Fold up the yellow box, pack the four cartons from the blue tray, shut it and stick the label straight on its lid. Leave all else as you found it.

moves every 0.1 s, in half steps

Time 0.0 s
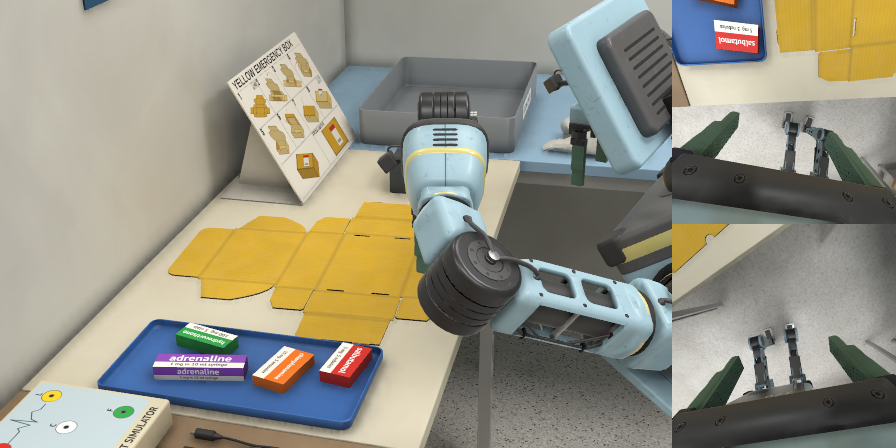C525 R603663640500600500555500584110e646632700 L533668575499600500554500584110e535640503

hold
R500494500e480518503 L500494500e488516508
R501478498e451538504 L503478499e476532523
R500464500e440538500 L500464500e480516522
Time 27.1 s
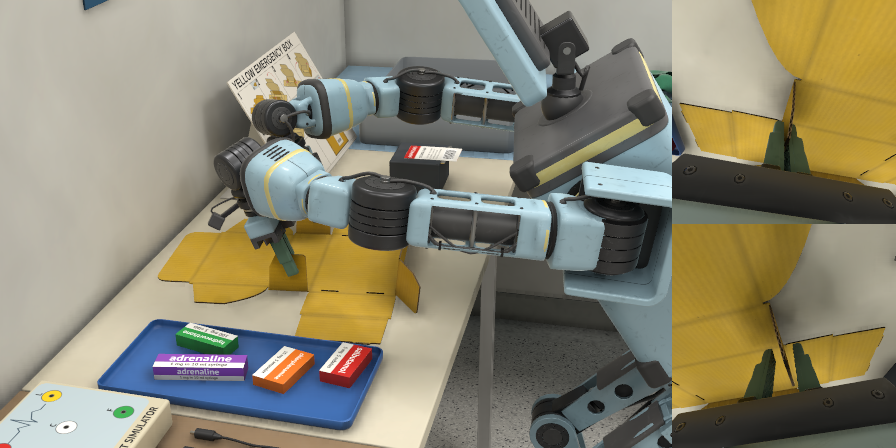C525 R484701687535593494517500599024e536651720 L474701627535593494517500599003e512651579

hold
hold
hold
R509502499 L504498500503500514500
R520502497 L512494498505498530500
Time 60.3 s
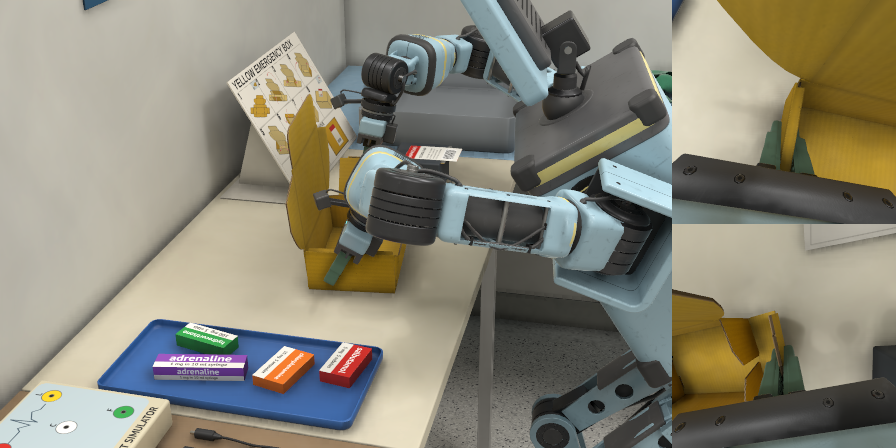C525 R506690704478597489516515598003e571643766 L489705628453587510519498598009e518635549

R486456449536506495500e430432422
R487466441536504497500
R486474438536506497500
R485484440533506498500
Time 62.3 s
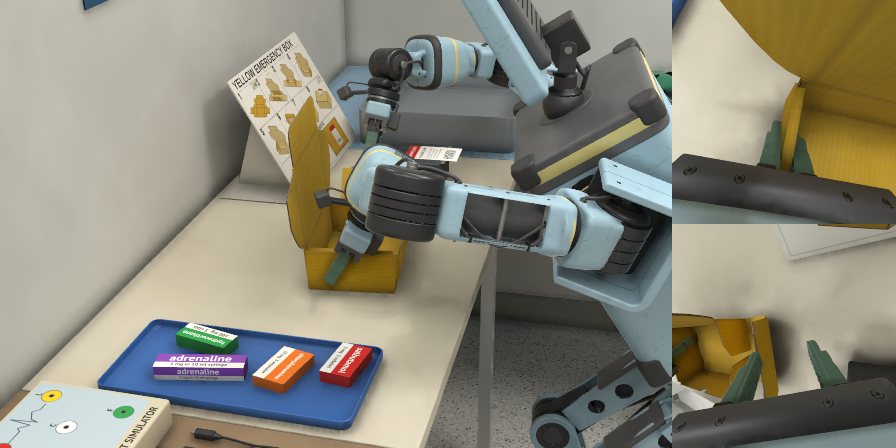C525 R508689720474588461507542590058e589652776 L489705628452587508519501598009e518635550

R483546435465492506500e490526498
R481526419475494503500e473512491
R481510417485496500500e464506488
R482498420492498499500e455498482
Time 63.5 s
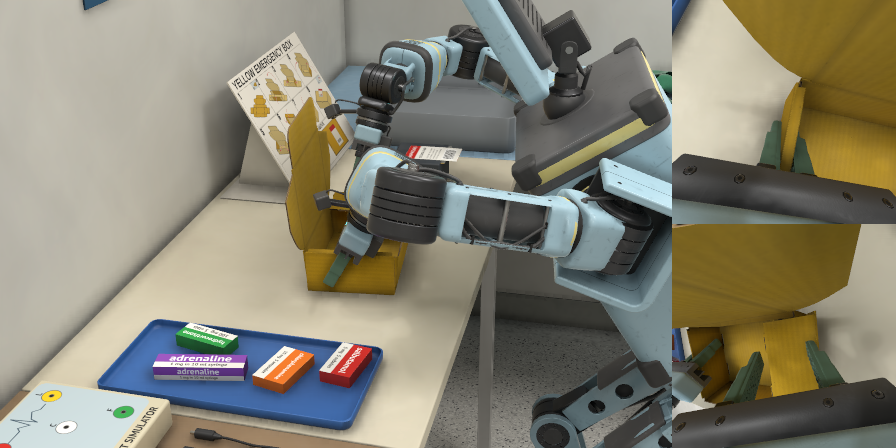C525 R500688681470591473508531595055e563641760 L489706627452587508519501598009e518635549

R506584479527508491494
R505592487526510493500
R494504500500500500500 L496504500500500500500
R496502500488496497506
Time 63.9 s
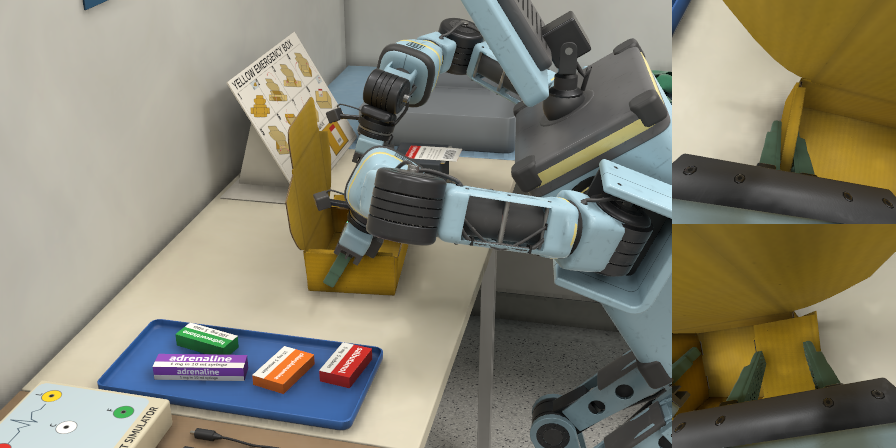C525 R500689680468594489510514598049e558635752 L489706627452587509519501598009e518635550

R490504503487500499500
R501506498
hold
hold
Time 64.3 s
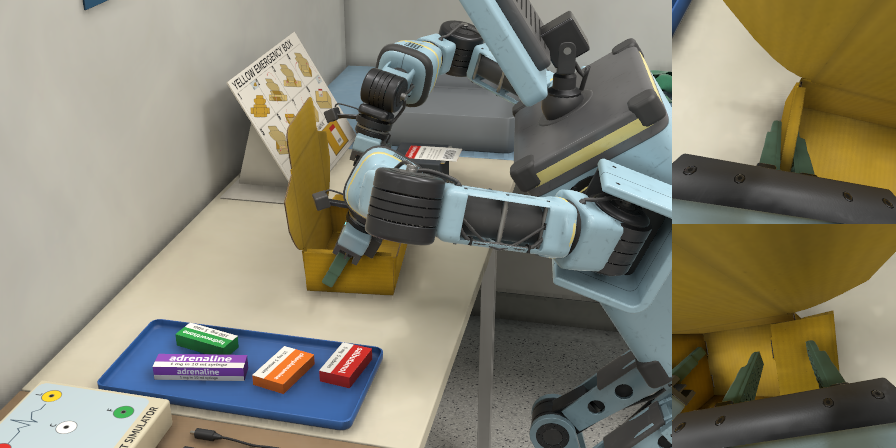C525 R499689681468594485510519598056e558637754 L488706627452587508519501598009e518635549

hold
R510476523500504494491 L499512497501498496500
R518446546501506487500 L500518496500498494500
R518428557500504489500e538474524 L500524494
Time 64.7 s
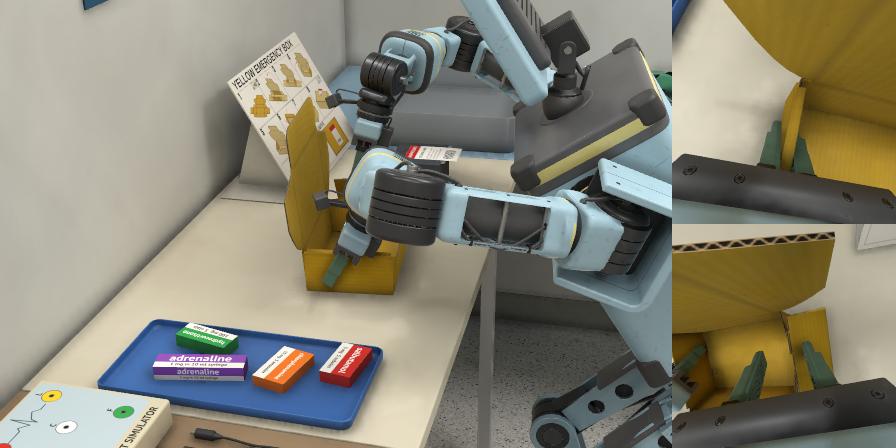C525 R502682687473595486514518597047e561635756 L488706627452587509518500598009e518635549

R515432560499502491509e540476524 L500528494
R512434561500500494500
R510440556500500494500
R506464535
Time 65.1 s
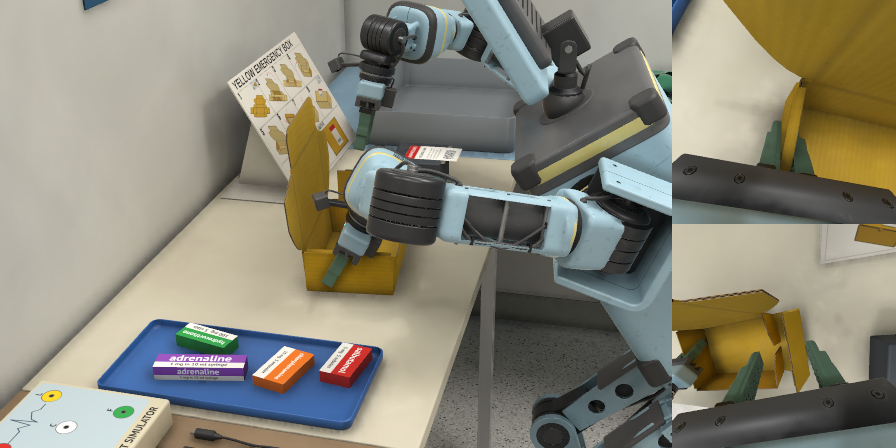C525 R505668699477596486515518597056e569631761 L488706627452587509518500598009e518635549

hold
hold
R496502499
hold
hold
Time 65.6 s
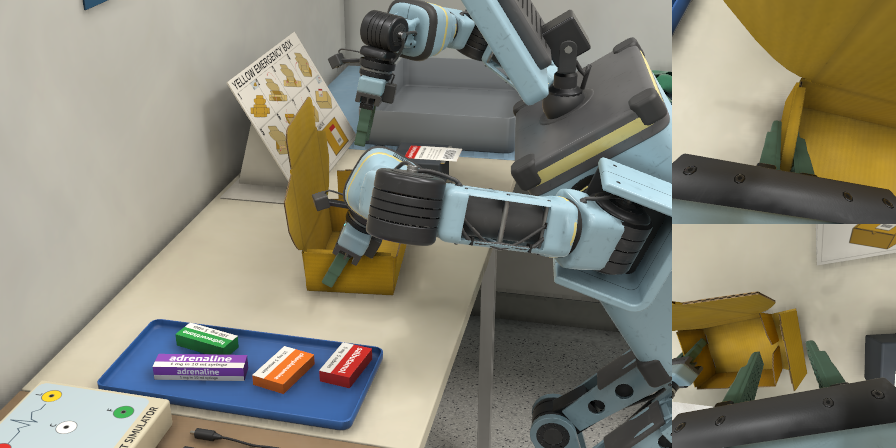C525 R505667700477596486515518597056e570631761 L488706627452587509518500598009e518635549

R500524532493498501490
R503548564486496503500
R505568573479496504500
R504574560476496506506e568562551
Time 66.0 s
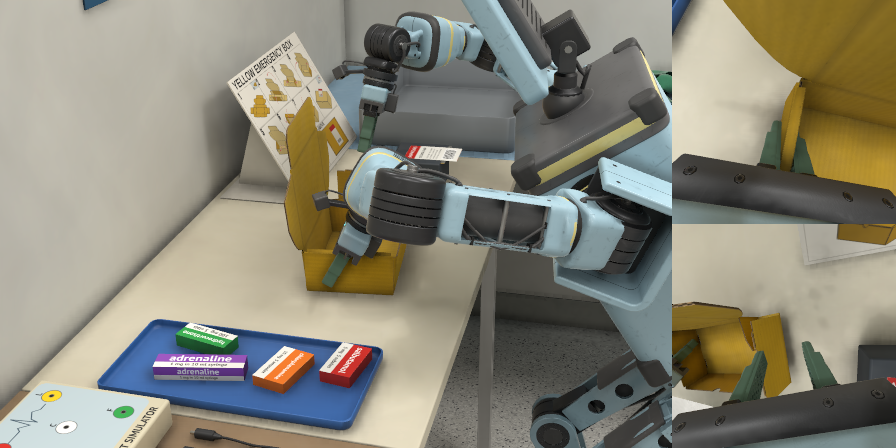C525 R506676710475594476512527595046e579640770 L488706627452587509518500598009e518635549

R502578538472494506500e560558539
R497576514470494505508e542550525
R491564484470494505500
R488550461470494505500
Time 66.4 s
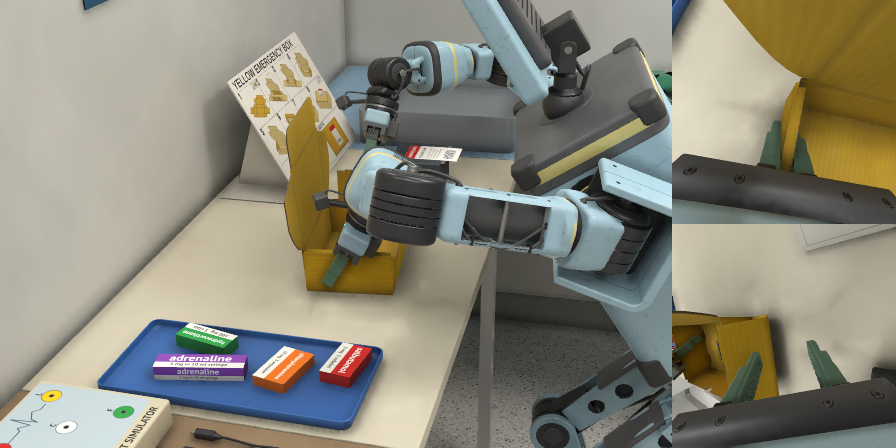C525 R506693712473584453506550586058e588651776 L488706627452587509518500598009e518635549

R485534440470494505500
R483522429473494504500
R483506424482496502500
R483494424e454490480
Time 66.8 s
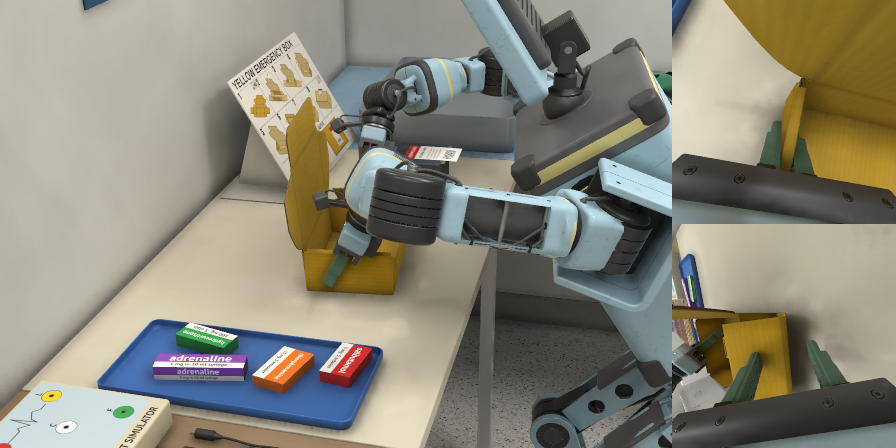C525 R503696698473574439501564577058e583656774 L488706627452587508518501598009e518635549

R485484429507500499500
R487480435519504497500
R495486436526506495500
R500494440527506496500
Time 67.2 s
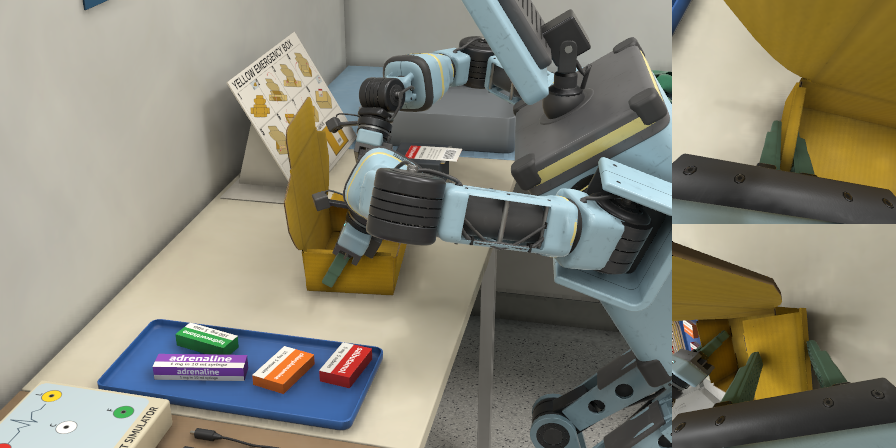C525 R502693683473583451505552585058e571649767 L488706627452587509518500598009e518635549

R502500462519504497500
hold
hold
R497502501
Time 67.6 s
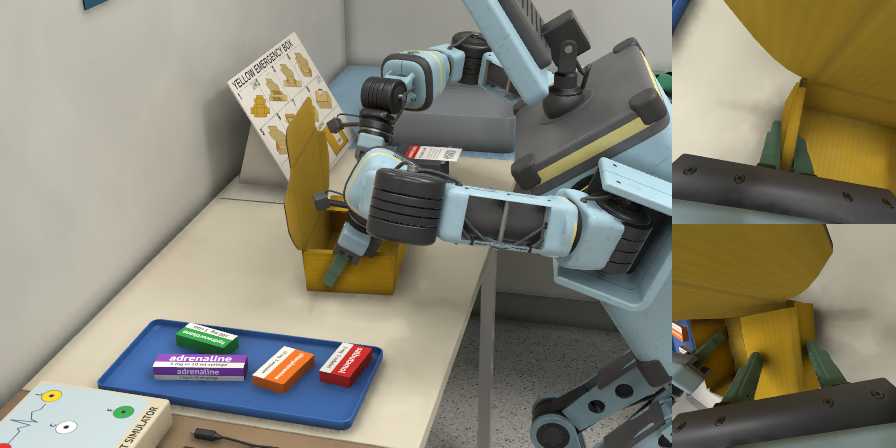C525 R502693680473586456507547588058e566645763 L488706627452587509518500598009e518635549

hold
R496506494510502497500
R494512487524504494497e468466466
R493520486534506496500
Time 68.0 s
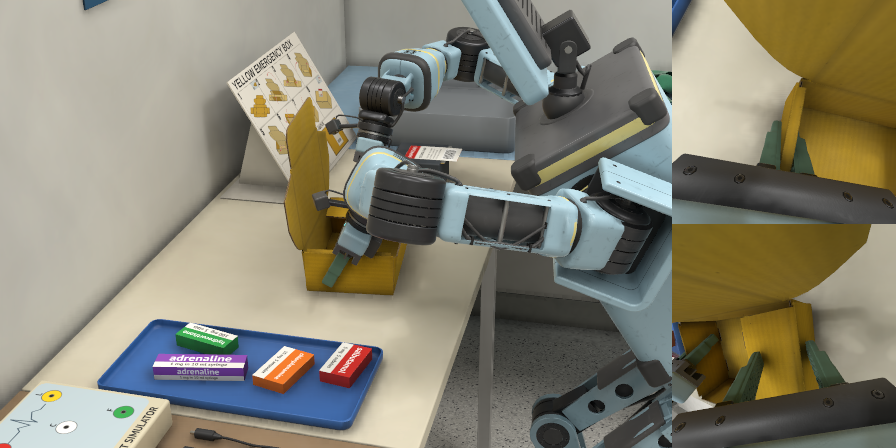C525 R502694679474589463509540591055e563642760 L488706627452587508518501598009e518635549

R493530491537508500494
R493538497535510503500 L500528496
R490544498535508505483
R488544504533508509500
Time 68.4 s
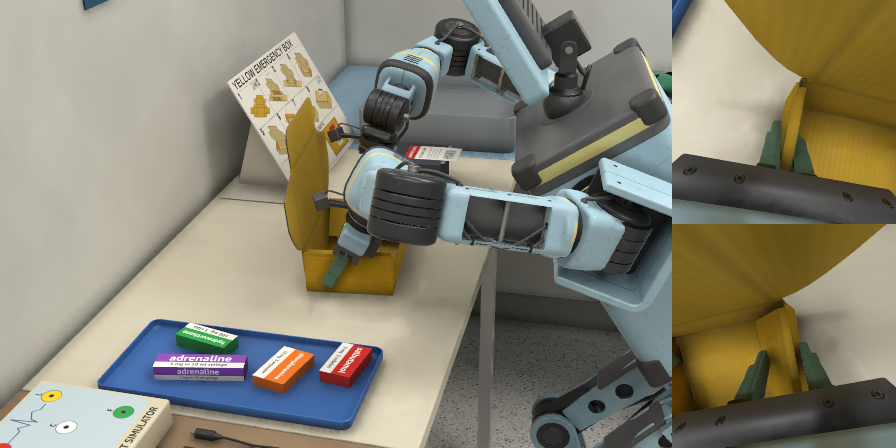C525 R501700681470595496516510598036e556635750 L488706627452588508518501598009e518635549

R488542504526508515490
R489538511518506520490
R490530515509502525490e501502503
R493518519503500520473e509500510
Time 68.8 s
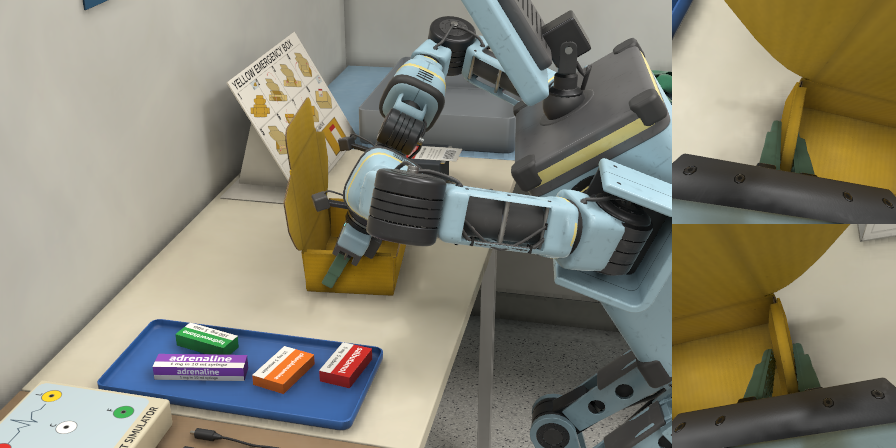C525 R500704683455589508518500598022e553633746 L488706627452588508518501598009e518635549

R494516519e509504514
R496516516e503508508
hold
R495516507
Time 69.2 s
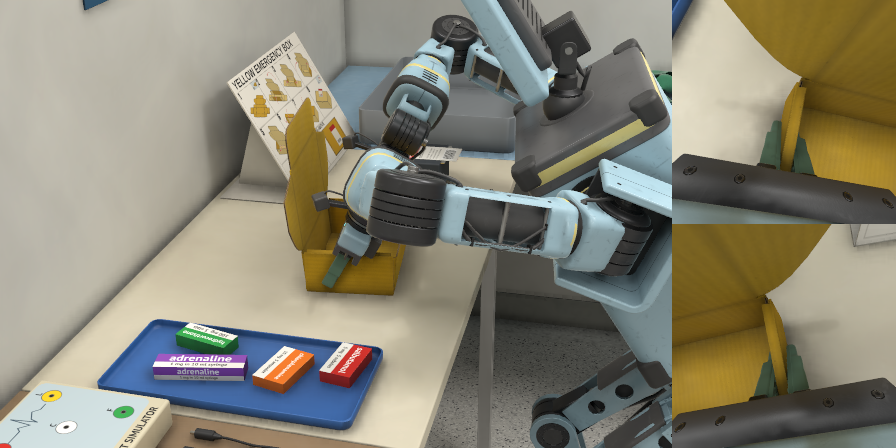C525 R500704684453588508518500598009e554633747 L488706627452588508518501598009e518635549

hold
R495516507501500498497 L501528498500500494508
R495520507 L500524496
R495526507 L500516494
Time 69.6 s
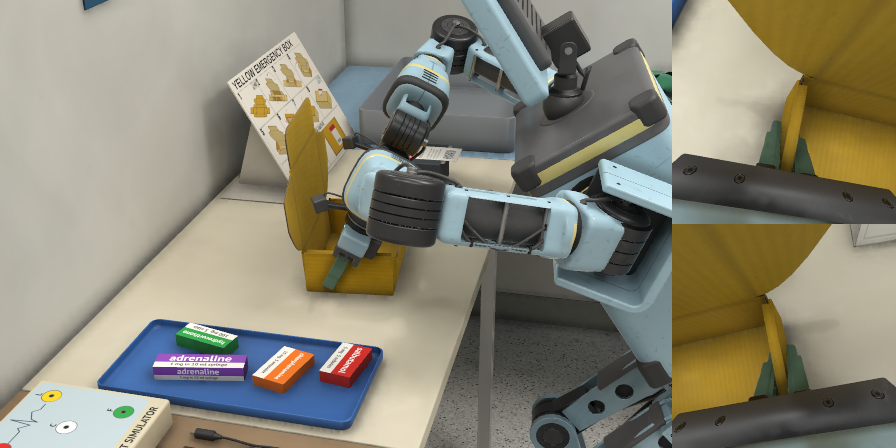C525 R500704684453588509518500598009e554633747 L489707627454588508518501598009e518636549

R495536507498502499508 L499518493
R495546507 L499528493
R497544507 L499540493
R497548507 L498550495
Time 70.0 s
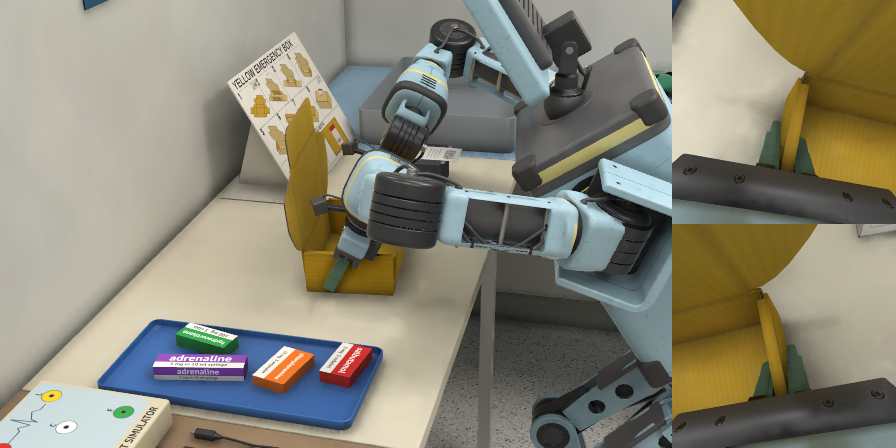C525 R500707684455589508519501598010e553635747 L489708626456589508518500598010e518636549

R495552507502500501500 L496550494501502503508
hold
hold
hold
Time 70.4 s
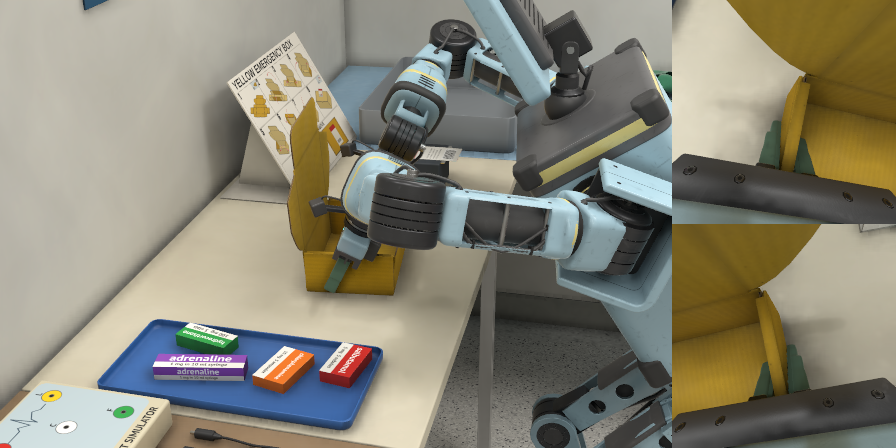C525 R500708684457590508519501598010e553635747 L489708626457590508518500598010e518637549

hold
hold
R488524508501498507510 L494524493501500507510
R488498508502498505516 L496498494501498507515
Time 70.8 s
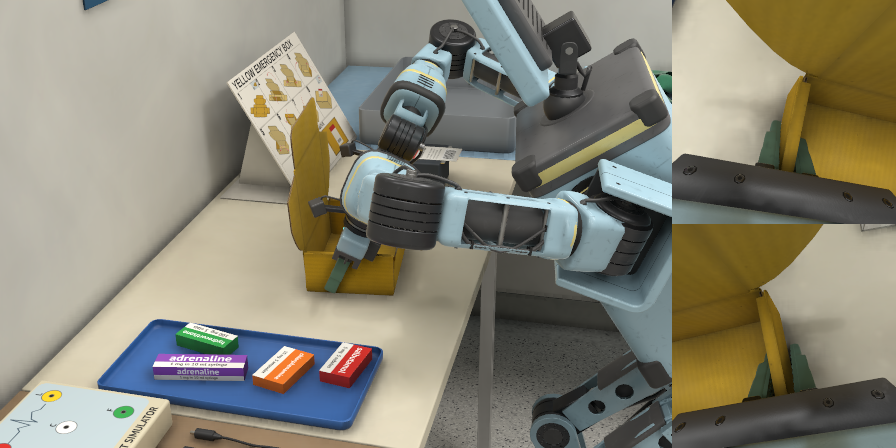C525 R500708684457590507518501598018e553635747 L490708626458590507517500598011e518637549

R501452507501498498500e519470507 L507460492500498500500e513470490
R525408501496500488505e532448511 L523420492499500491505
R549388502492508482500 L536398491500500485500
R557400514489518478504e538480530 L538406481500494483508
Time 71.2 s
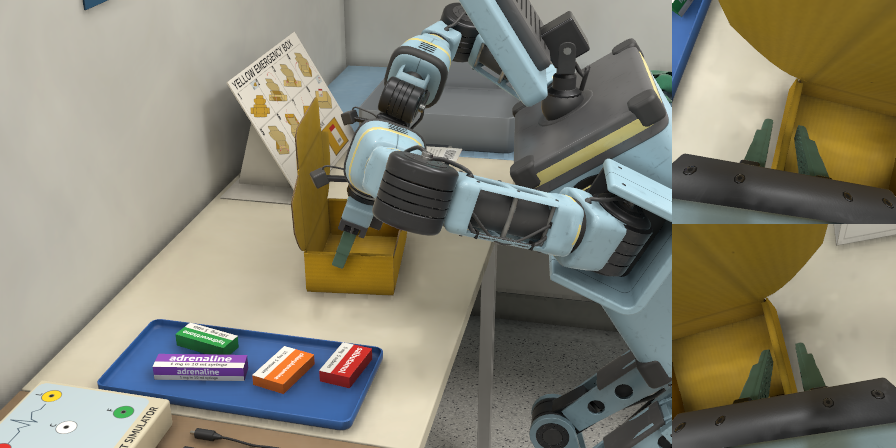C525 R505692685465594506520501598031e559627749 L494694624464593505516500599029e522629546

R557432536483534483500e544502546 L527434455500478483500
R558464555478550485500e554518558 L514462426502460484506e520508444
R561478563477558487500e561526563 L510480409503450486500
R561480563477560487505e562538561 L508490404503448486507
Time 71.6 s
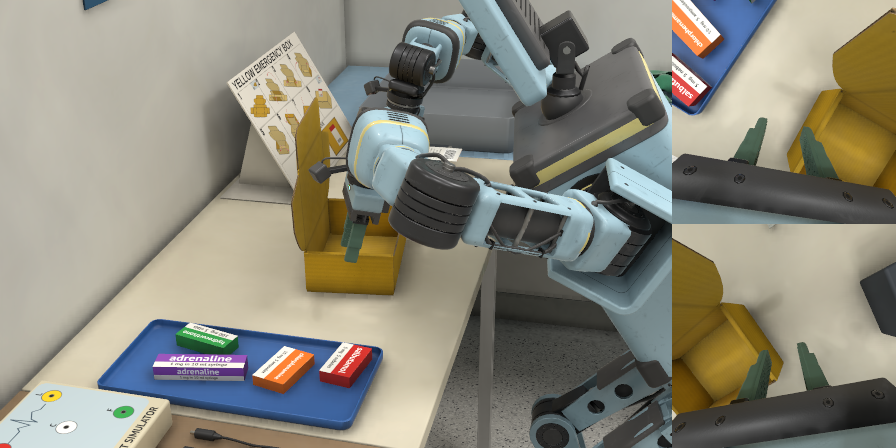C525 R519680697479598500556512582039e570630761 L498683608476597499485498599049e527628535

R559480562477560487500 L506494403503448488500e530526435
R554484560479556487500 L505494412502450490500e526536439
R533490537487536490500 L504498446501468492500
R513498511 L501500481
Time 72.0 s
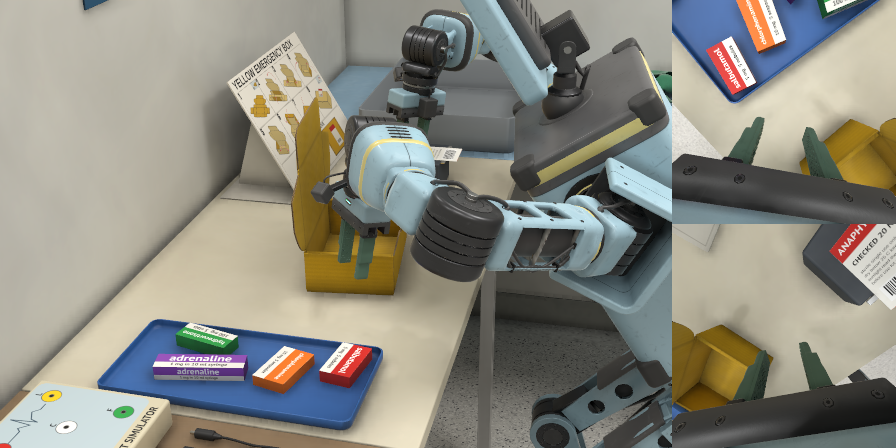C525 R529677706485599493580516557040e583635770 L500682593483598495457498590050e533633523

L498502499
hold
R500500500
hold
R502500501
R502498501 L502500501
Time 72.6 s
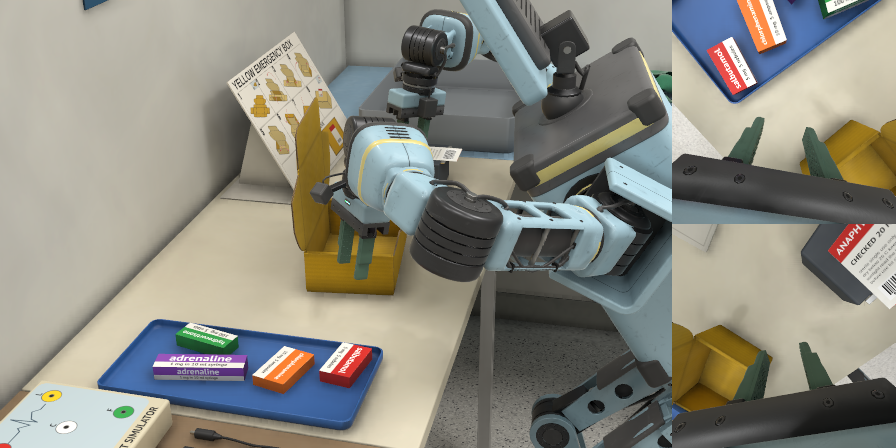C525 R529677706485599494580516557040e584635770 L499682593483598494457498590050e533633523

R502498501
hold
hold
L493512458500472500504
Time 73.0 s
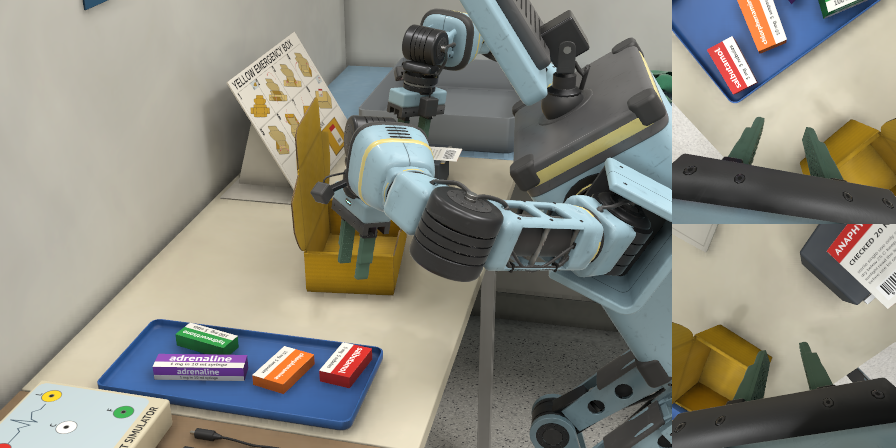C525 R529677707485599494580516557040e584635771 L500682593483598494458498591050e533633523

L487522415499446497508
L484526395499436497500
L484528399501436498504
L486538411501440498500e535526460
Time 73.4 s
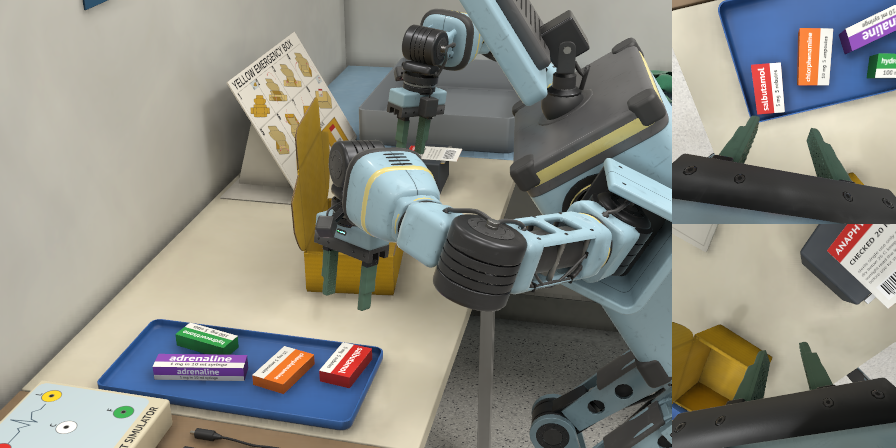C525 R529677706485599494580516557040e584635771 L497687573489599488423499564062e540639513

L487546424499446497500e530520469
L493530454499468497500e515514484
L498510484
L500500500499498502500
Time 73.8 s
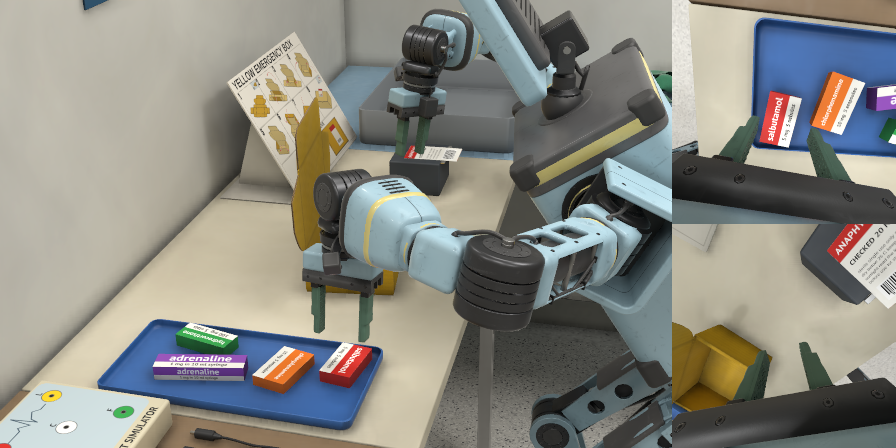C525 R529677706485599494580516557040e584635771 L495694562494599486409500542062e544643509

hold
hold
L494528483501504498497
L490552470501506498497
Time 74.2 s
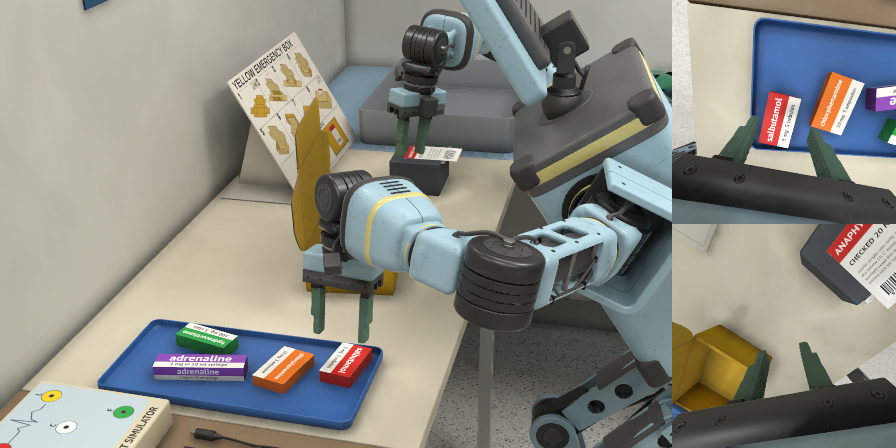C525 R529677707485599494580516557040e584635771 L495696561493599486410500543060e545644508

L493558475
L497550490500502500497
L500540500
L500528500500500500497
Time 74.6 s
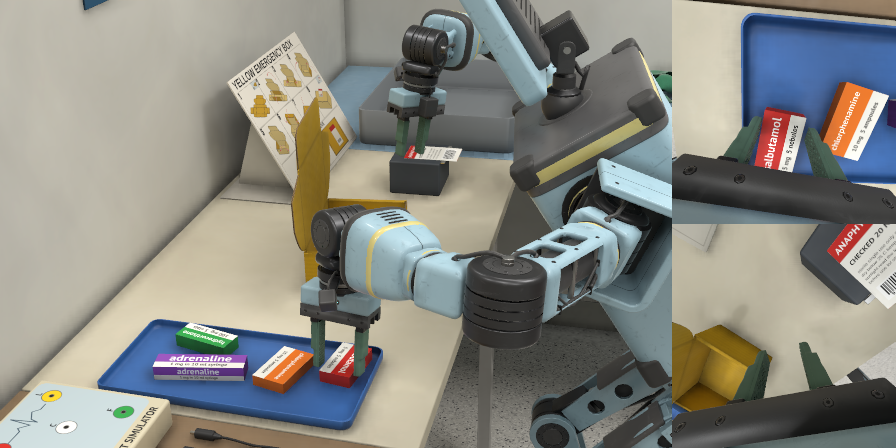C525 R529677707485599494580516557040e584635771 L494707558494599486410500544056e546648506

L500514500
L500504500500500500497
hold
L500500500500500500497
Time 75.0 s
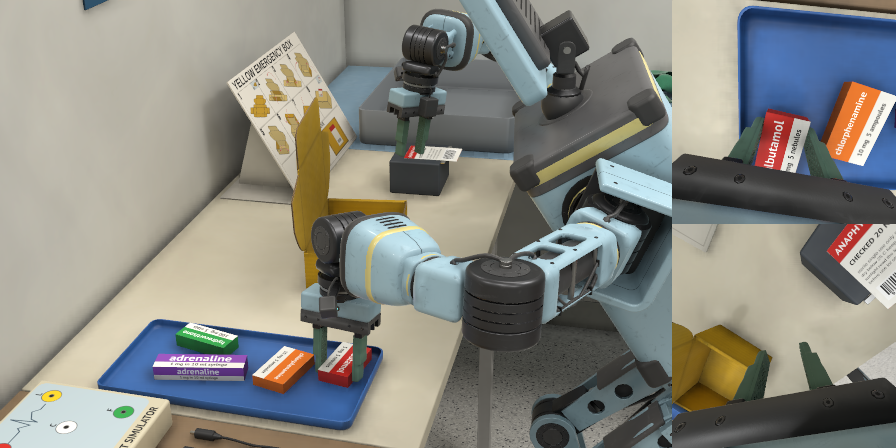C525 R529677707485599494580516557040e584635771 L494709558494599486410500544050e545649506

hold
L500492500500500500497
L500456500
L500420506500506500500e503470503
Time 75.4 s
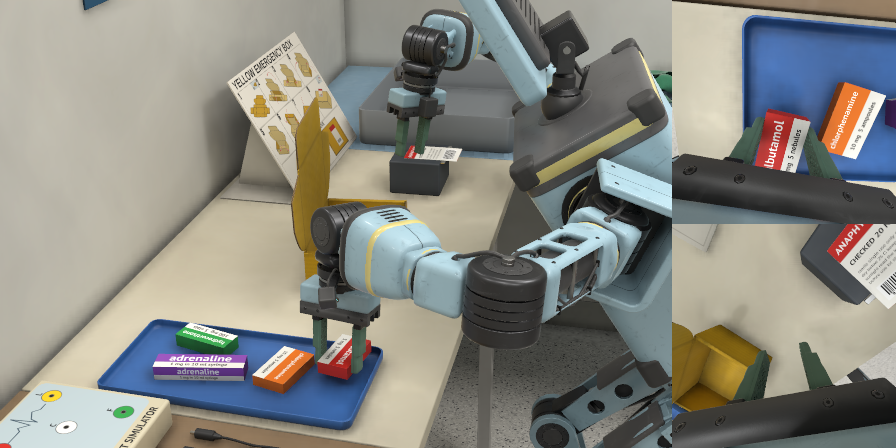C525 R529677707485599494580516557040e584635771 L494702558494599486411500545049e546648506

L500408528500522500500e492460514
L499420551500538500500
L496448569500552500500
L496474580500560500500
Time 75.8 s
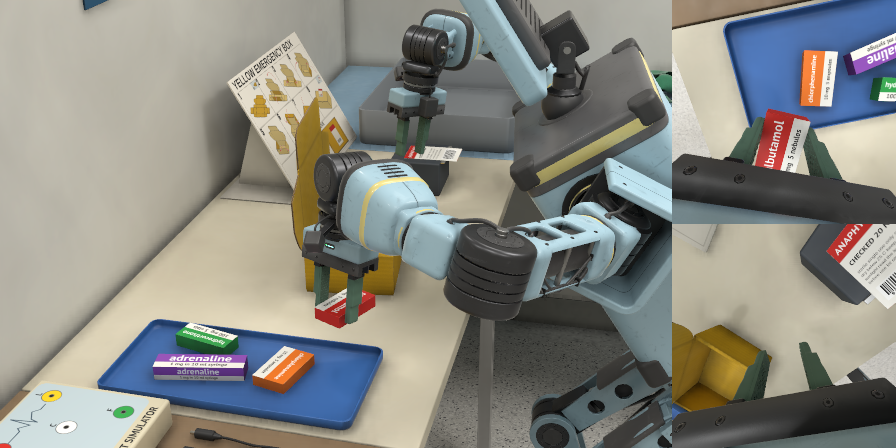C525 R529677707485599494580516557040e584635771 L493688570489599489429500570049e542640511

L496486585500564500500
L498488585500564500500e466476542
L498486585500564500500
L498486587500564500500
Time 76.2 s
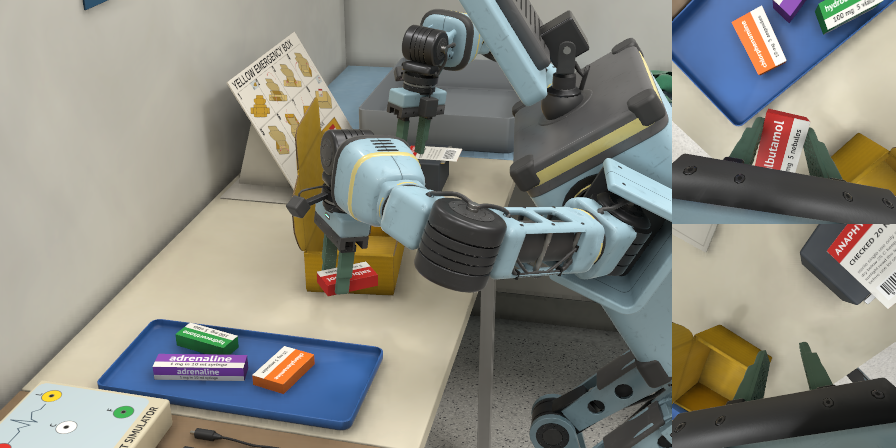C525 R529677707485599494580516557040e584635771 L492685589486599495470501595049e534636521

L499488599502564501500
L501488610502558501500
L504492620500546500500e455482585
L506496625500532500500e459478598
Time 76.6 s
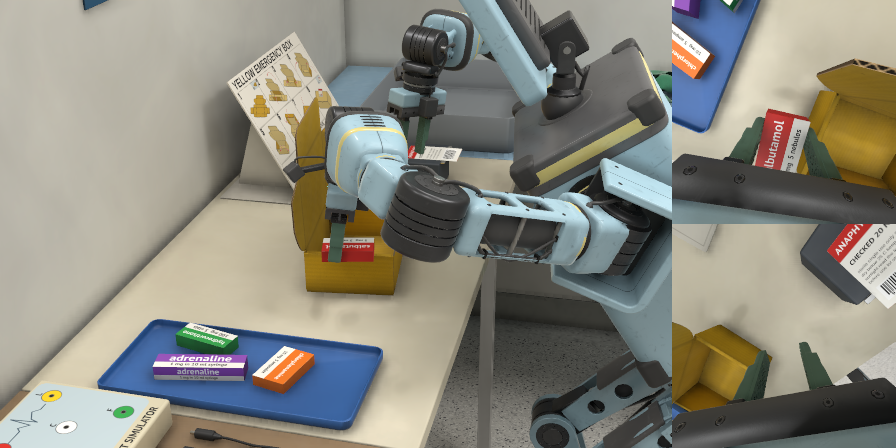C525 R529677706485599494580516557040e584635771 L493683610485599500506501600049e524633537

L509498624500516500500e463484604
L511500625502508501500e470486608
L511502623
L511502623500502500500
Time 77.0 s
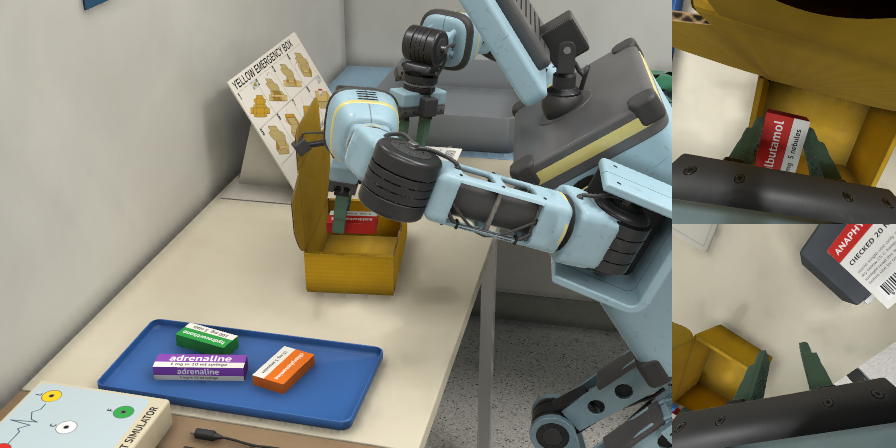C525 R529677707485599494580516557040e584635771 L495683640485599502515501599049e517630560

L512502626500504500500
L511502623502504501500
L509510613e508506609
R500500500 L505514595502502501500e512508593
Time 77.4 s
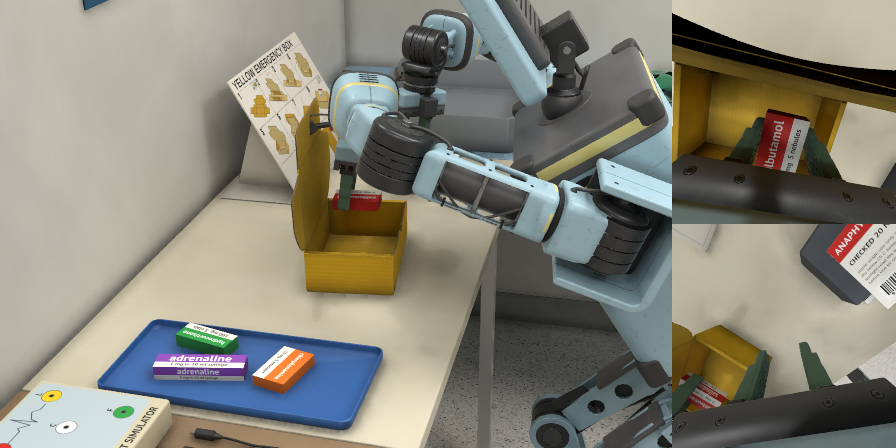C525 R529677707485599494580516557040e584635771 L497684666485599502517501599049e517631586

L503510553
L500502515
hold
hold
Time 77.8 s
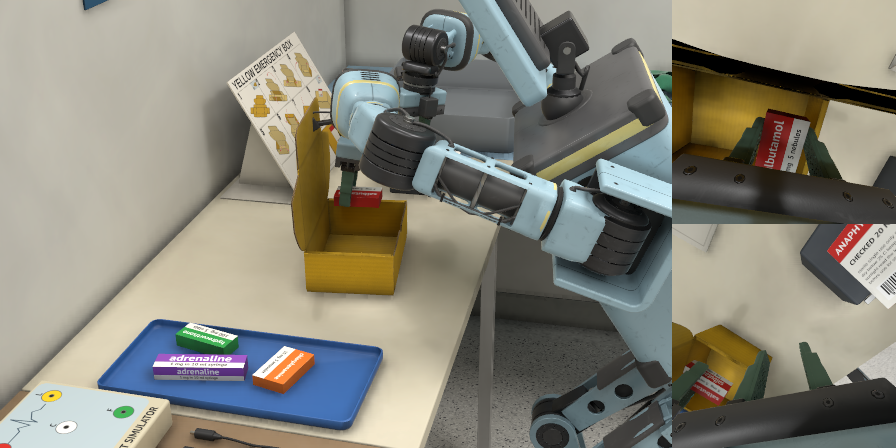C525 R529677707485599494580516557040e584635771 L497685670485599503518500598049e518632593

L498500499
hold
L496526499500498500500
L496564499
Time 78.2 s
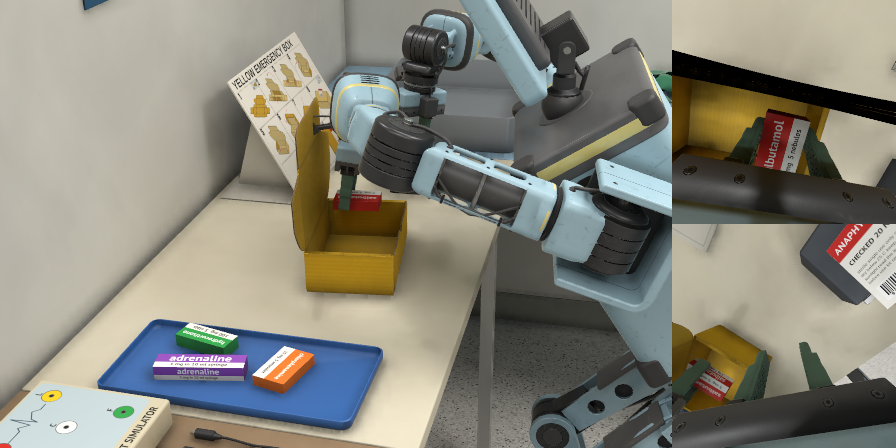C525 R529677707485599494580516557040e584635771 L497689670484599502517500599049e518633593

L496590500501498498500
L497596501
L500578500500498500500
L500548500499500502507
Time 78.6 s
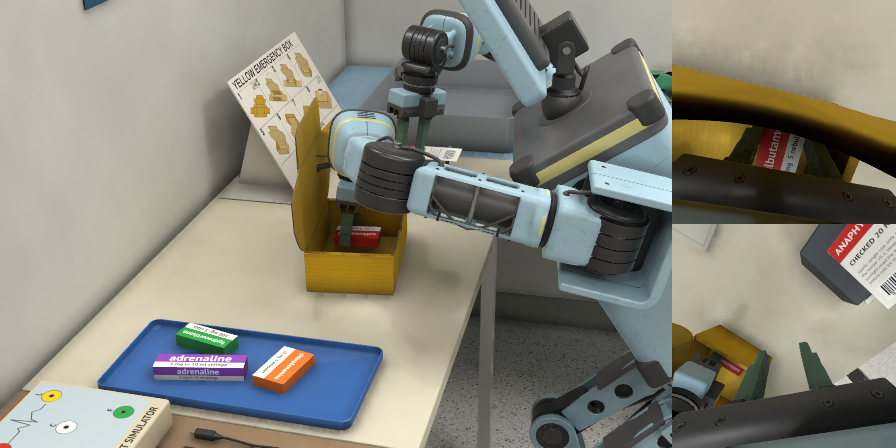C525 R529677707485599494580516557040e584635771 L496707670485599502516500599049e515642593

L500520500
L500506500500500500500
hold
L500500500
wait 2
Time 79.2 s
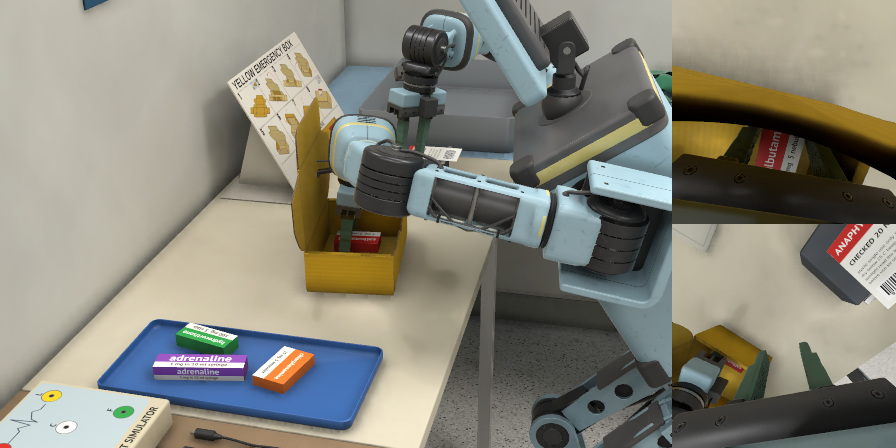C525 R529677707485599494580516557040e584635771 L496709670485599502516500599056e515644593

L503448499
L505396498e513442494
L506374491e517432490
L503386477e515440478
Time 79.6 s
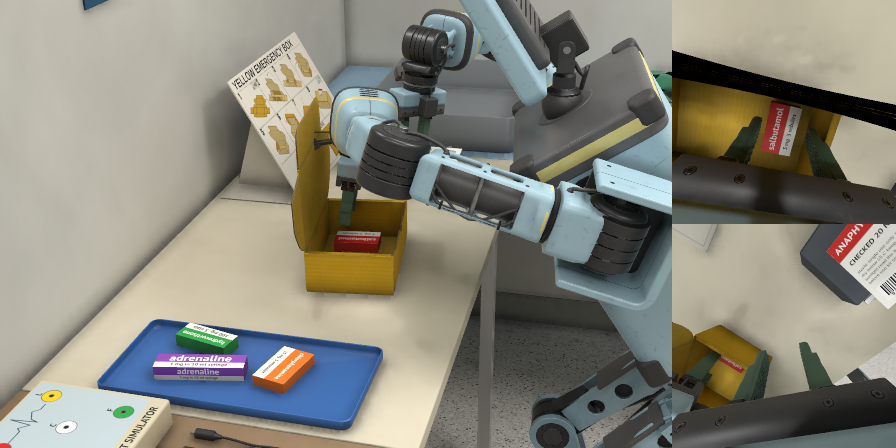C525 R529677707485599494580516557040e584635771 L497691669484599502516500599056e517634592

L491420441500504500500
L482454405500506500500
L478478383501506498500
L477486379500506500500
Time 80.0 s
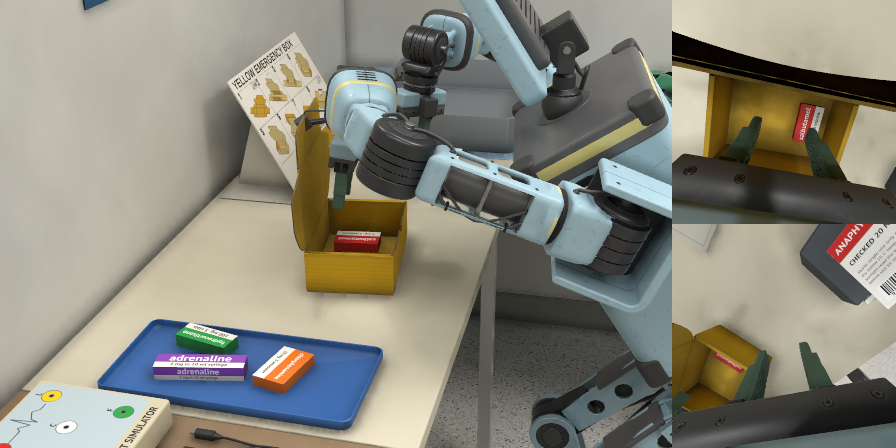C525 R529677707485599494580516557040e584635771 L494679651485599504519499598056e517629574

L477492379498506499500e508502387
L477492379498506499497e516506390
L477492379500506500497e523508395
L475492380500506500500
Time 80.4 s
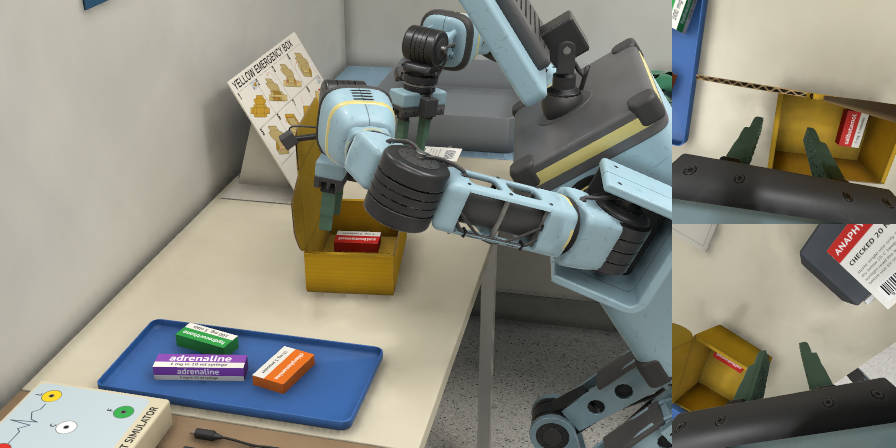C525 R529677707485599493580516557040e584635771 L489677625485599504524500597053e520630549

L465494383498506499500
L454502389498506499500
L434512407500506500500e517522451
L413522422500506500500e504522478
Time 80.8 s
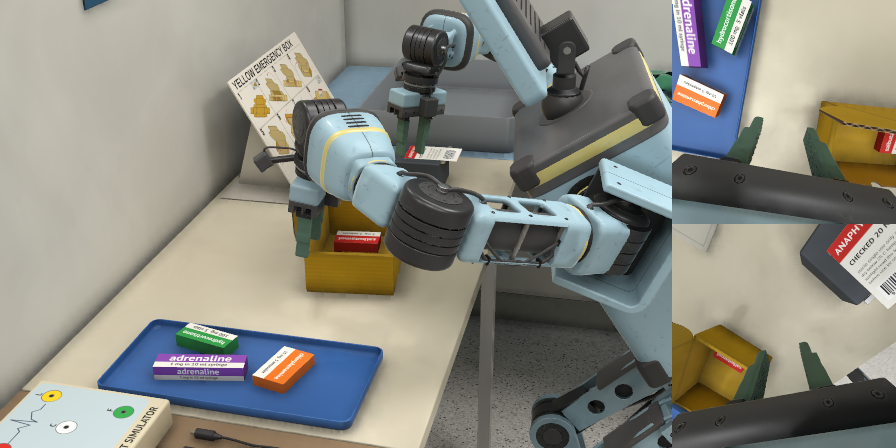C525 R529677707485599494580516557040e584635771 L479677601485599505529500596053e525635533

L399530440500506500500e490524503
L392536453500506500500e480522522
L389536460499506502500
L391538461499506502500
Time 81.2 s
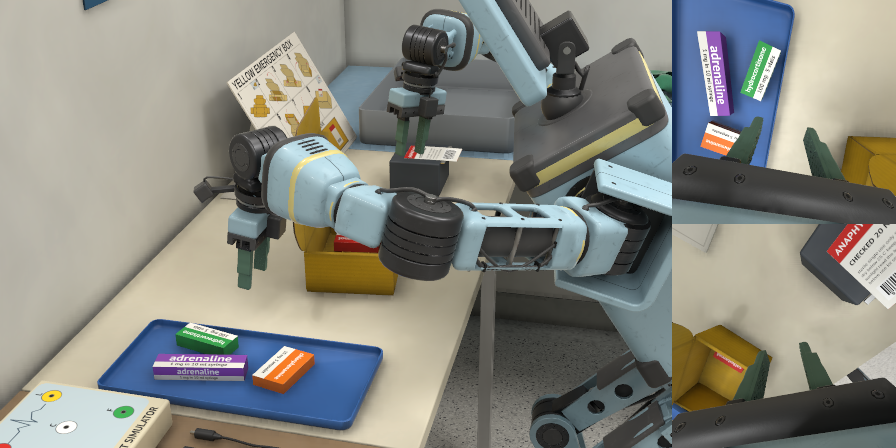C525 R529677707485599494580516557040e584635771 L457684589486599505533499594053e522640537

L400548464499506502500
L415554470499506502500
L448538484
hold
